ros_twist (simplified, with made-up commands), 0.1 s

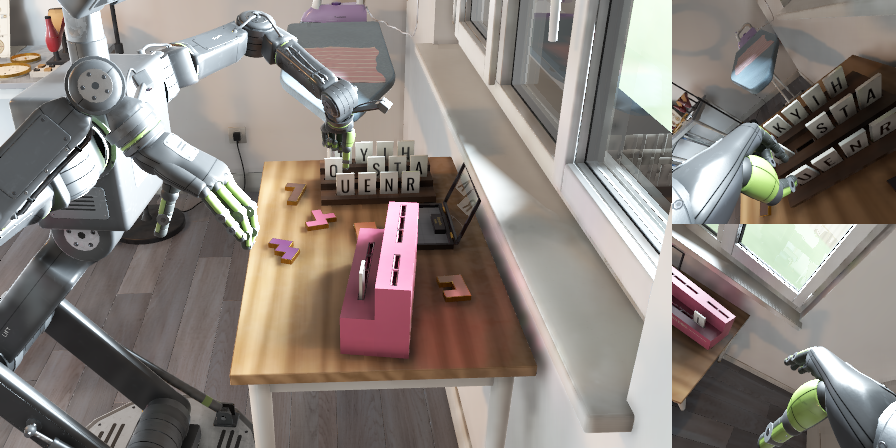R 316 -395 365, 0 0 -100, 100 0 0, 96, tips 15 -12 123, 21 106 124, 4 106 125, -13 107 122, -28 104 102. L 423 420 108, 0 0 -100, 14 -99 0, 11, tips 15 -29 124, 15 -65 125, 6 -44 74, -10 -40 66, -22 -39 59. Base. Camera 572 -1181 812, -10 87 -48, 99 10 -2

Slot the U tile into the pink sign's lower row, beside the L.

right_twist: {linear: {x: 0.000, y: 0.000, z: 0.000}, angular: {x: 0.00, y: 0.00, z: 0.00}}
right_gripper: {position: 0.096}
right_thumb: {thumb_x: 0.000, thumb_y: 0.000, thumb_z: 0.000}
right_index: {index_x: 0.000, index_y: 0.000, index_z: 0.000}
right_middle: {middle_x: 0.000, middle_y: 0.000, middle_z: 0.000}
right_ring: {ring_x: 0.000, ring_y: 0.000, ring_z: 0.000}
right_little: {little_x: 0.000, little_y: 0.000, little_z: 0.000}
left_twist: {linear: {x: 0.003, y: -0.002, z: -0.029}, angular: {x: 0.00, y: 0.00, z: 0.00}}
left_gripper: {position: 0.009}
left_thumb: {thumb_x: -0.002, thumb_y: -0.031, thumb_z: 0.002}
left_index: {index_x: 0.001, index_y: 0.017, index_z: 0.000}
left_middle: {middle_x: 0.000, middle_y: 0.000, middle_z: 0.000}
left_ring: {ring_x: 0.000, ring_y: 0.000, ring_z: 0.000}
left_little: {little_x: 0.000, little_y: 0.000, little_z: 0.000}
cmd_vel: {linear: {x: 0.000, y: 0.000}, angular: {z: 0.00}}
